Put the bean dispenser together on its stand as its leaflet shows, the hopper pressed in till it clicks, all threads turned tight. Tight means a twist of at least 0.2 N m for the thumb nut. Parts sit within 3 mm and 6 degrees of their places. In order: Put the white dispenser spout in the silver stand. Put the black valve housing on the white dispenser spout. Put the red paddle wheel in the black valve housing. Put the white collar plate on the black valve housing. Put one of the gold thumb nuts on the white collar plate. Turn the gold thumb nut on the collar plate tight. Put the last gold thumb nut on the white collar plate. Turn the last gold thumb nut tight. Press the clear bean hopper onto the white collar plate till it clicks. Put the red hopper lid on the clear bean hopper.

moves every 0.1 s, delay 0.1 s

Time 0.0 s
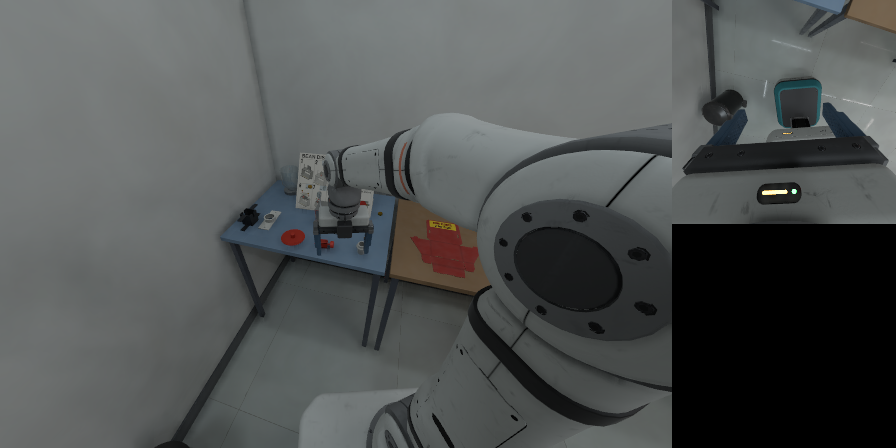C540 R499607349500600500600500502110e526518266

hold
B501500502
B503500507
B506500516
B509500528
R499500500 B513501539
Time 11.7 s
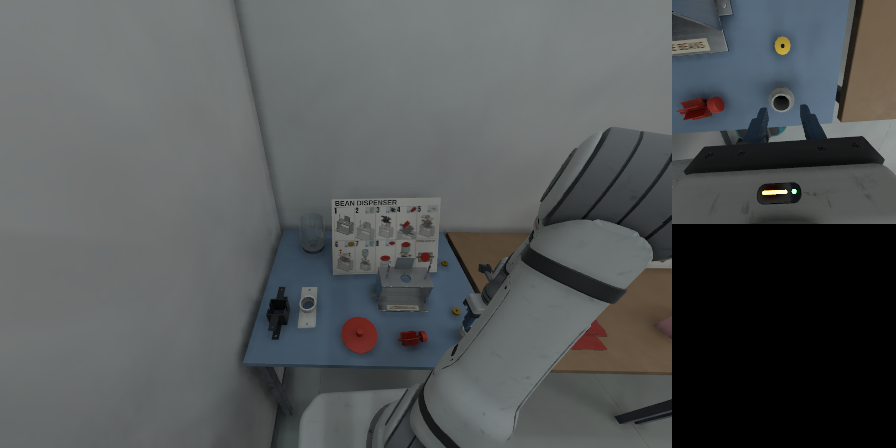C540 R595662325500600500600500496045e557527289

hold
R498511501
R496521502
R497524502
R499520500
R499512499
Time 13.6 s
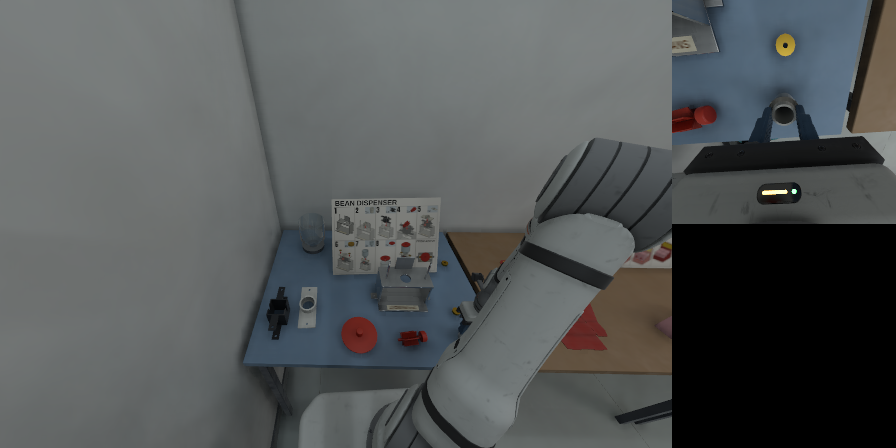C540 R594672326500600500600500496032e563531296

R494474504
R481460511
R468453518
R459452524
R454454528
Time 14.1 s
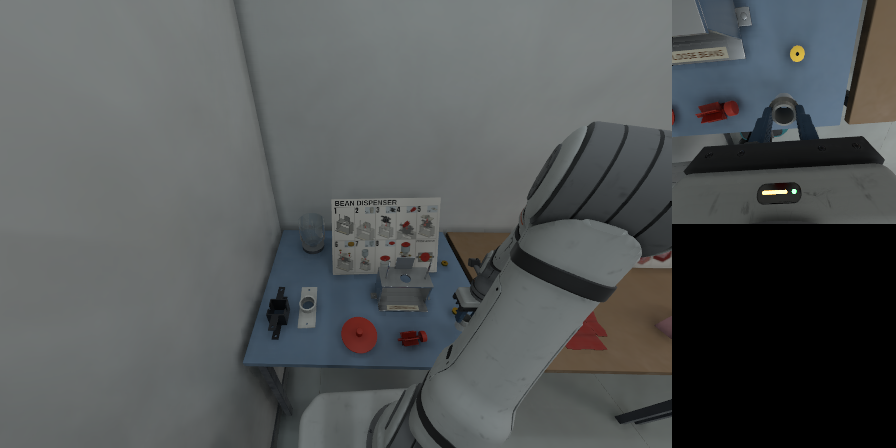C540 R587658330501600500600499496032e550525288

R452460534500501501500
R451467540
R455479547
R460490551
R470500544
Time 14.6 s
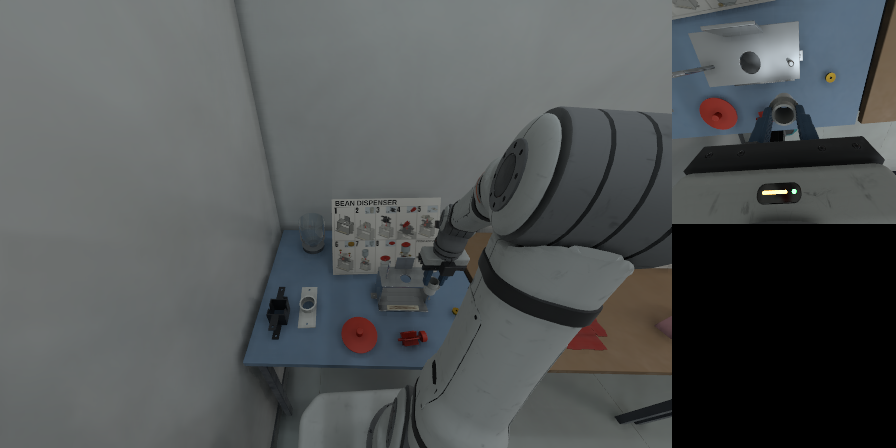C540 R564639349501600500600499495032e537521283

R479506532
R489509516
R496509506
R500507501
R500504500
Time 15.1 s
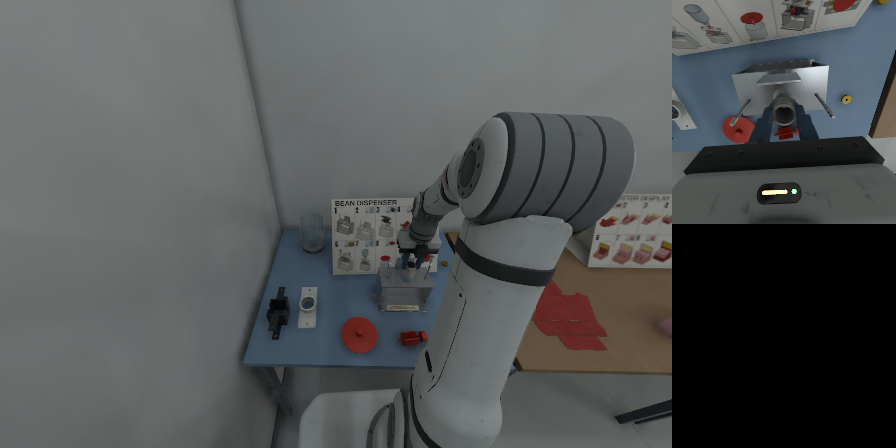C540 R555641363500600500600500495032e536524294

R500502500
R500501500
hold
hold
R500500500
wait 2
R498504500
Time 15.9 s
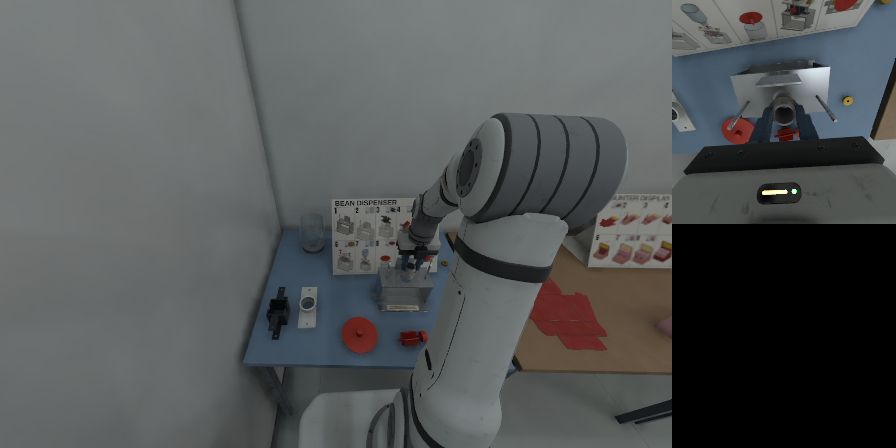C540 R555642363500600500600500495032e536524295

R497508499501500500500
R498509499
R499509499
R500512500
R500516500
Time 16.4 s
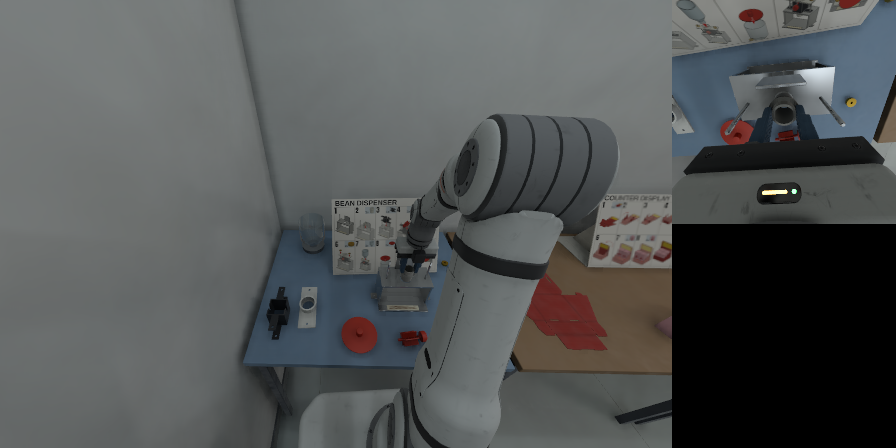C540 R554646363500600501600500495032e536525296

R500517500
R500516500
R500511500
R500507500
hold
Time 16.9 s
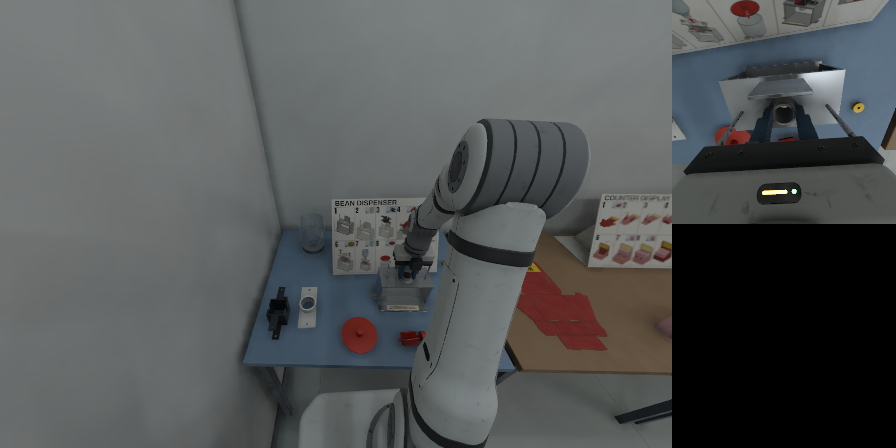C540 R554654363500600501600500495031e538527301

R500501500
hold
hold
R500500500500500500513
hold
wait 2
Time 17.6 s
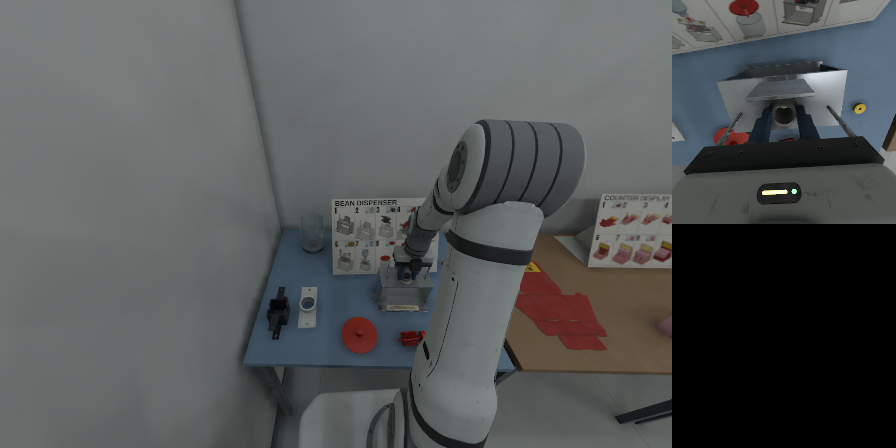C540 R554655363500600501600500495039e538528302

hold
hold
R500493499
R500482499500499500500
R495478486500491500535
R486484463500477500500
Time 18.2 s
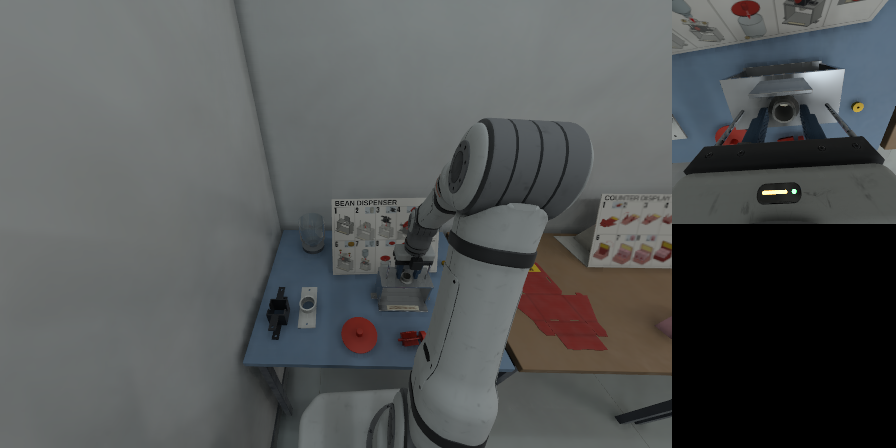C540 R554651363500600501600500496044e537527300

R470494451500465500500
R453502456500459499500
R440507471499457499500
R433507484499458500500
R430506493499461500500
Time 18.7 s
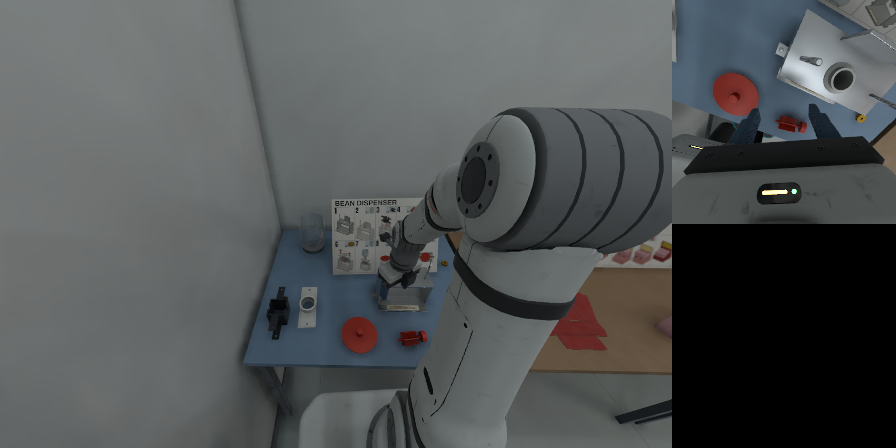C540 R535649345501600501585499553074e530521283

R428506499499463501500
R428507502499465501500
R428507503500468501500
R428506503500471501500
R427506502500474501500
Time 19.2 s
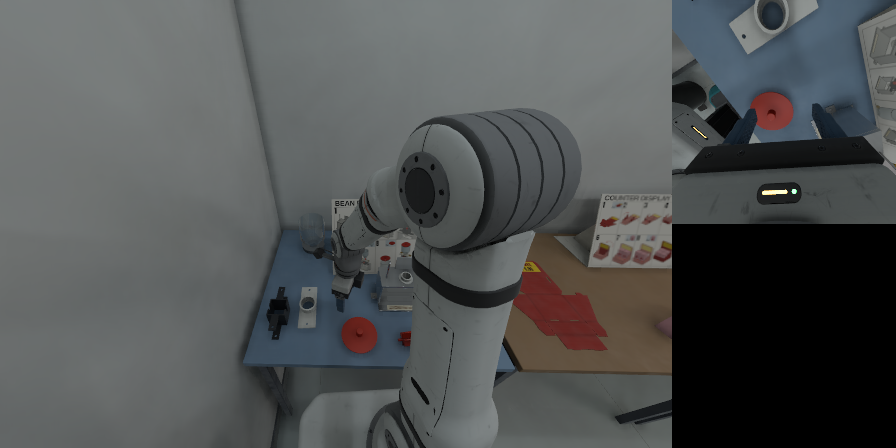C540 R499652344501600500535499594079e518522288

R428507501499481501500
R429507500499488501500
R438508500500494501500
R451509500
R467509500
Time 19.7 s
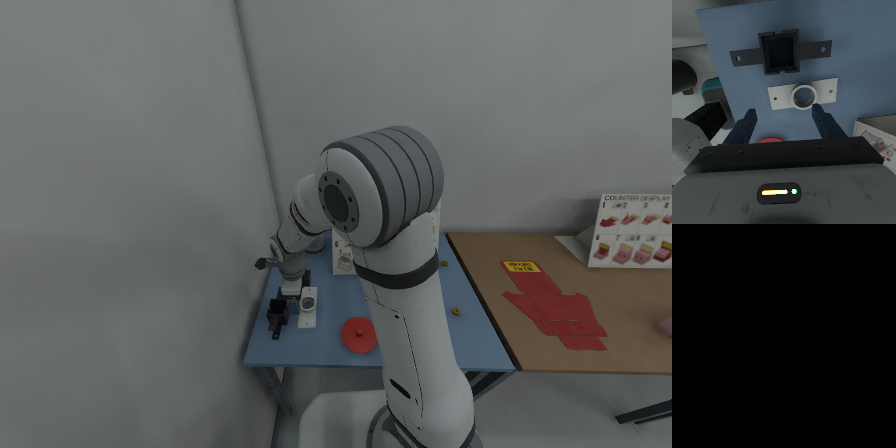C540 R464655346501600500505500600079e501528296

R481509500
R491507500
R497505500
R500504500
hold
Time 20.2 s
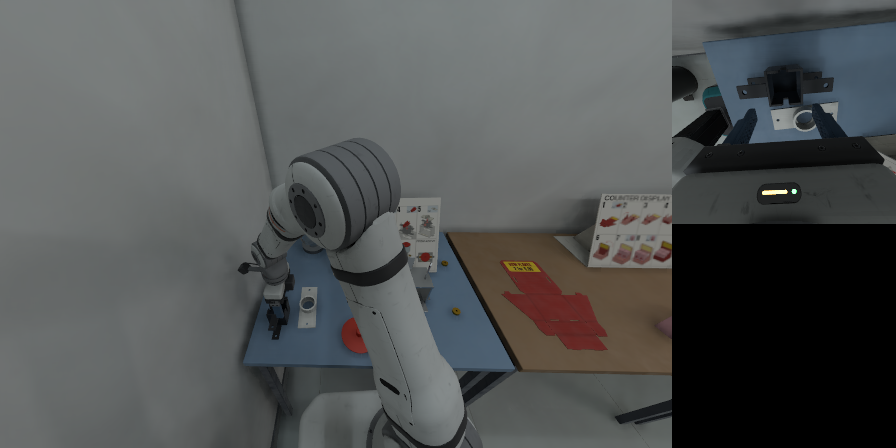C540 R454659346500600500505500600079e494532299

R500501500
hold
hold
R500513502
R500526503
R500531503
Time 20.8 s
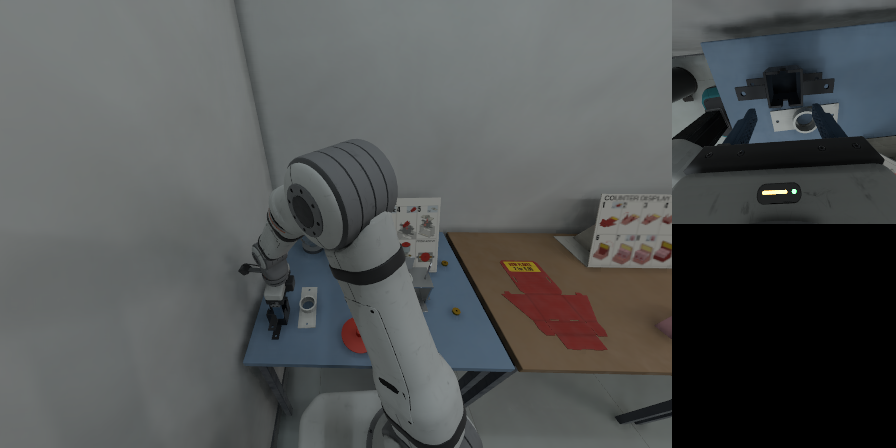C540 R454662347500600500505500600079e493533301

R500525501
R500514499
R500505499
hold
R500500500500500500460
